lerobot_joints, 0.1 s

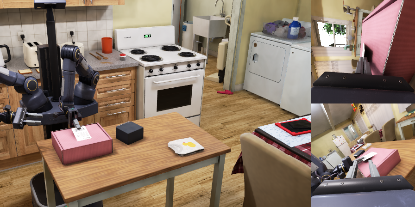R joints 60 38 33 109 -124 -62 63, 464 -215 178, 42 91 -9, 81 -41 -43, 33. L joints -51 64 -14 118 -134 70 79, 511 -26 106, 98 -1 -22, -22 0 -98, 0. Torso joints 537. Base. Camera 2121 -494 943, -79 47 -38, 50 87 3
{"right_j1.pos": 60.0, "right_j2.pos": 37.6, "right_j3.pos": 33.1, "right_j4.pos": 108.8, "right_j5.pos": -124.0, "right_j6.pos": -61.7, "right_j7.pos": 63.1, "right_grip.pos": 30, "left_j1.pos": -50.7, "left_j2.pos": 63.7, "left_j3.pos": -13.5, "left_j4.pos": 118.5, "left_j5.pos": -134.1, "left_j6.pos": 70.4, "left_j7.pos": 79.2, "left_grip.pos": 0, "t1.pos": 537.1, "forward.pos": 0.0, "left.pos": 0.0, "turn_left.pos": 0.0}

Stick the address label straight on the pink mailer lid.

{"right_j1.pos": 61.2, "right_j2.pos": 37.1, "right_j3.pos": 34.6, "right_j4.pos": 109.5, "right_j5.pos": -123.6, "right_j6.pos": -60.2, "right_j7.pos": 64.7, "right_grip.pos": 30, "left_j1.pos": -50.8, "left_j2.pos": 63.7, "left_j3.pos": -13.4, "left_j4.pos": 118.5, "left_j5.pos": -133.8, "left_j6.pos": 70.1, "left_j7.pos": 78.8, "left_grip.pos": 3, "t1.pos": 537.4, "forward.pos": -0.1, "left.pos": 0.0, "turn_left.pos": 0.0}
